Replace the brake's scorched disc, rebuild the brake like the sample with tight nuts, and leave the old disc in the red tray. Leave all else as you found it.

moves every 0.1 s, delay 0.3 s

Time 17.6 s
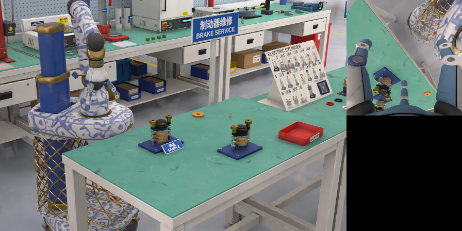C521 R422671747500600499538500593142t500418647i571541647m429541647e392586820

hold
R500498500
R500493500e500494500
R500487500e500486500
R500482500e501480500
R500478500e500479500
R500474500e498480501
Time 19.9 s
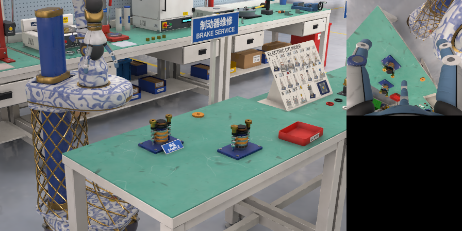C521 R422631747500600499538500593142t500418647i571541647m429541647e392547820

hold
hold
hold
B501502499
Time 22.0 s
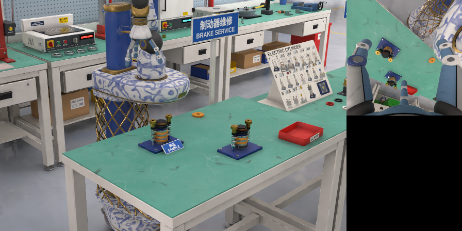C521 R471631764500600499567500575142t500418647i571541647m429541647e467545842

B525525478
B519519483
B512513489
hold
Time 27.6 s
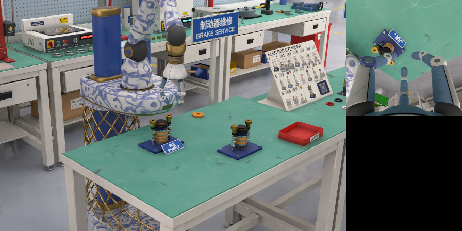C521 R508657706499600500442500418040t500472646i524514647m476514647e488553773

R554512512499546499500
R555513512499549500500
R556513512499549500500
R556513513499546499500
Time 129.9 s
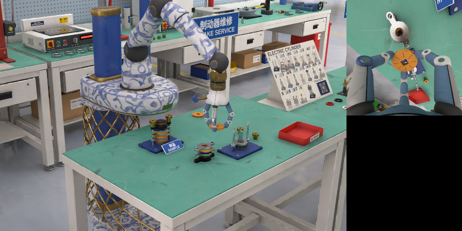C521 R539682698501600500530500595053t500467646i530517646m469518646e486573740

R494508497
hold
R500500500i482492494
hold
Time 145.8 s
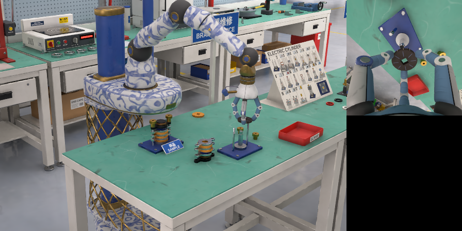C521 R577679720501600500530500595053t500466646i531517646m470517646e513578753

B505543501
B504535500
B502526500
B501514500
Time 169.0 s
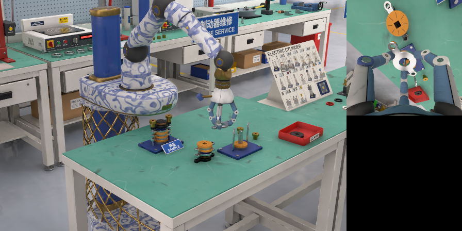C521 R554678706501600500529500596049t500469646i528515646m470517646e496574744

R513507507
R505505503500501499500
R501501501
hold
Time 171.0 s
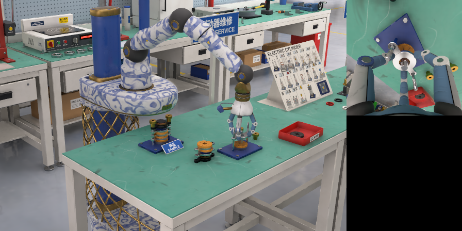C521 R569697714501600500531500595049t500469646i528516646m470516646e509587743

R500506500
R500503500
hold
hold
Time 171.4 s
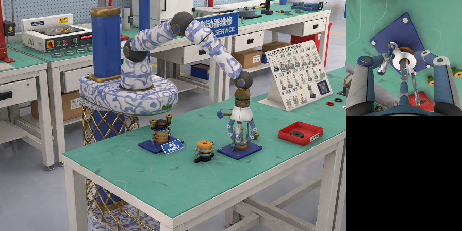C521 R569702715501600500531500595049t500469646i527517646m470517646e510590742

Rt500507498i490496497m511495497
Rt500501500i499500500m501500500
Rt500499500i501500500m499500500
Rt500498500i501501500m499500500
Rt500498500i501501500m499500500
Rt500497500i502501500m498501500
Rt500492500i507504500m494504500
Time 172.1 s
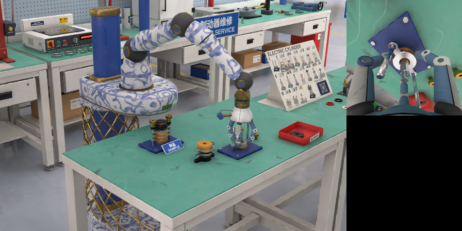C521 R569702715501600500531500595053t500467646i529518646m468518647e510590742

Rm495504500
Rt500494500m497502500
Rm500501500
R500497500i501500500
R500491500
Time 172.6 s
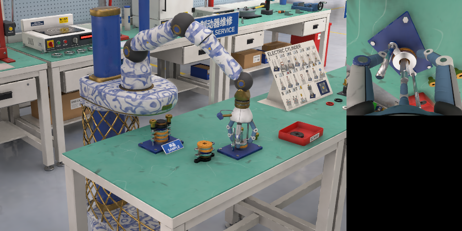C521 R569703715501600500531500595067t500460646i535521646m463521647e510590742

R499484500
R499479500
R500476500
R500475501
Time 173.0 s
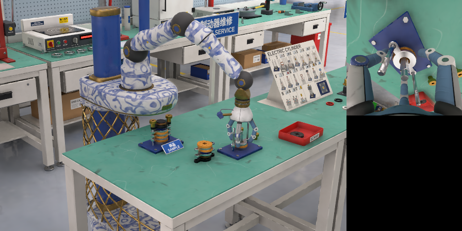C521 R569700715501600500531500595069t500458646i536521646m463521647e509588743

R500475500
R500475500
R499475499t500498501i502501500m499501500
R498475499
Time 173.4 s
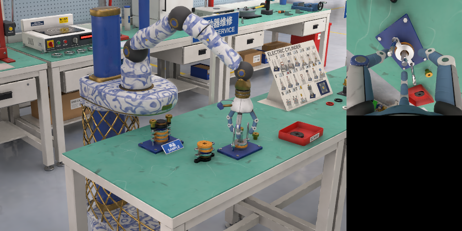C521 R569689715501600500531500595069t500458646i536521646m463521647e506582745

R490480495
R479489489m499500500
R468497483501499500500
R458502478
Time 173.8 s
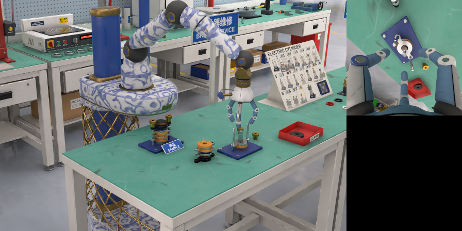C521 R568678714501600500531500595071t500456647i538522646m463522647e502576746

R453506475500499500500e477491493
R452510475
R457516477500499501500
R465523481500499501500
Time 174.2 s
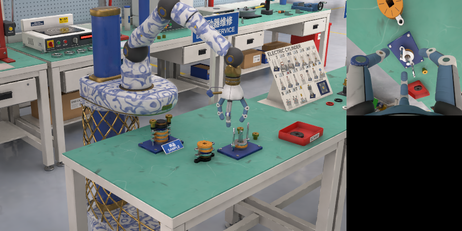C521 R553678706501600500530499595072t500456647i538522646m462522647e492572744

R474523486
R484516492499499500500
R492508497
R497503499
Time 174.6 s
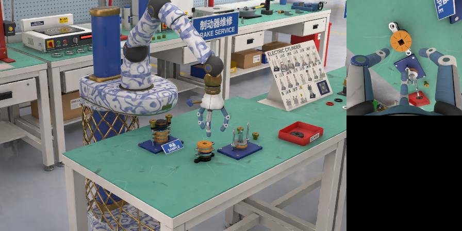C521 R535686696501600500529499596072t500456647i538522646m462522647e485574738

hold
hold
hold
R500503499500502500500
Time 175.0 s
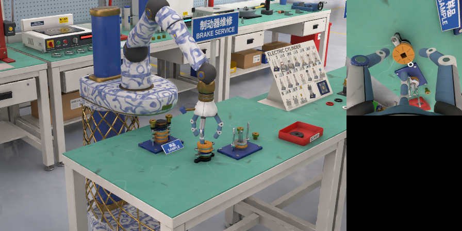C521 R532689695501600500528500596072t500456647i538522646m462522647e485574737

R500507498500504500500
R500511498500503500500
R499513499t500503500i498499500m502499500
R499512500t500506500i496497500m504498500
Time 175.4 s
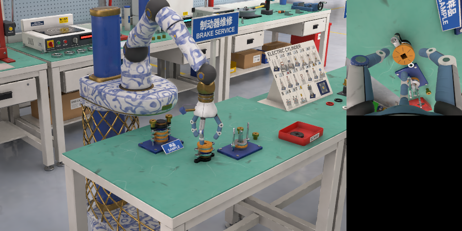C521 R532691694501600500531500595072t500456647i538522646m462522647e485575737

R500507500
R500503500t500506499i496498500m504498500
Rt500506500i496498500m504497500
Rt500506500i496498500m504497500
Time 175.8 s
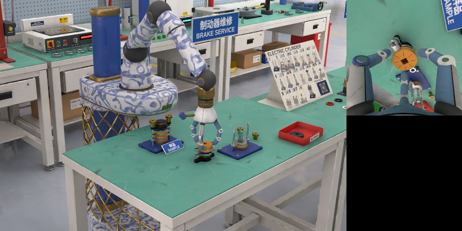C521 R532696694501600500532500595064t500461647i535520646m465520647e486578735

Rt500505500i496498500m504497500
Rt500501500i499500500m501500500
Rt500506498i493496498m508496498
Rt500511496i487492495m514492495
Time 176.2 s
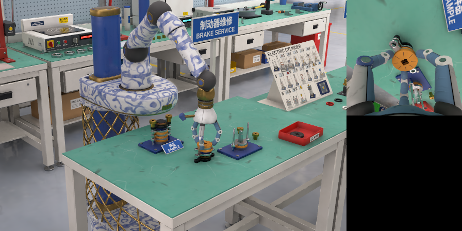C521 R532696694501600500532500595054t500467647i531518646m469518647e486578735

Rt500514495i483489494m518489493
R500499500
R500495500i483491495m517490494
R501489501
R504481502
R509474504
R519471511
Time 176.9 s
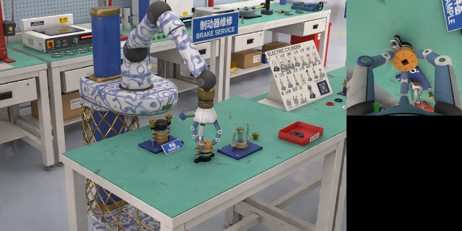C521 R532694694501600500532500595053t500468646i531518646m469518646e486577736

R530470517
R539478521501499500500
R543489522
R546496524
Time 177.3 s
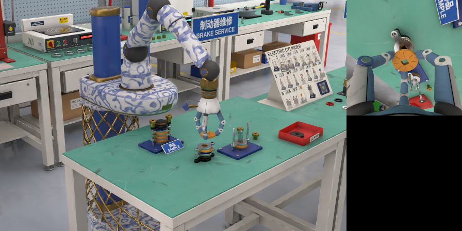C521 R538683698501600500532500595053t500468646i531518646m469518646e488572742

R545499524500499500500
R539500521
R531501517
R519504511
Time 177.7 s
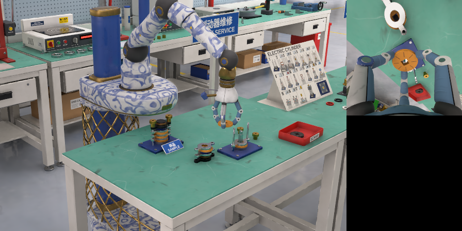C521 R557678708501600500531499595053t500468646i531518646m469518646e498575745

R509506505
R503504501
hold
hold
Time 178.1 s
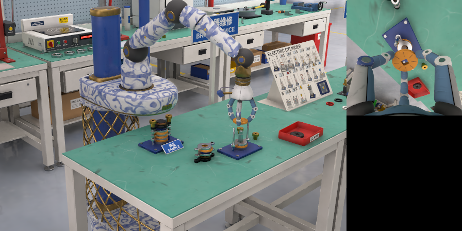C521 R569680714500600500530499595053t500468646i531518646m469518646e505579747

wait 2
R500502500500499500500
R500505500500498500500
R500509500
R500512500
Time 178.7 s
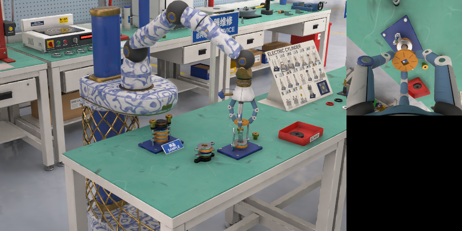C521 R569680714501600500530499595053t500468646i531518646m469518646e505579746

R500514500
R500513500
R500510500
R500506500
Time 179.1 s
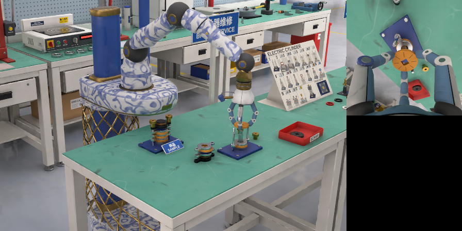C521 R570685714501600500529499596053t500468646i531518646m469518646e506581745

R499503500
hold
hold
hold
